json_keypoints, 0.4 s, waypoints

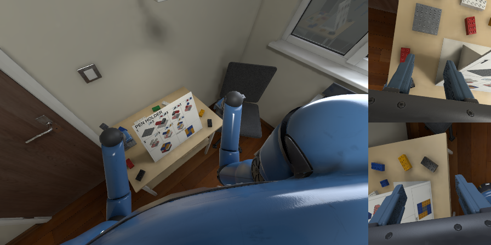R 470 -412 251, 35 -17 -92, -89 -36 -27, 80. L 496 148 234, 38 5 -93, 30 -95 7, 48. Base. Camera 94 -26 905, 51 -20 -84, -37 -93 0
{"right": {"points": [428.6, -391.8, 361.3, 515.0, -394.4, 264.2, 425.7, -430.3, 237.1]}, "left": {"points": [450.6, 142.4, 345.0, 506.0, 115.9, 236.4, 485.5, 180.9, 231.5]}, "base": [0.0, 0.0, 0.000]}

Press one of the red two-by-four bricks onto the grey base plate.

{"right": {"points": [429.6, -391.9, 255.3, 516.0, -394.5, 158.2, 426.7, -430.4, 131.1]}, "left": {"points": [451.4, 142.4, 239.0, 506.8, 115.8, 130.4, 486.3, 180.8, 125.6]}, "base": [-0.1, 0.0, 0.000]}
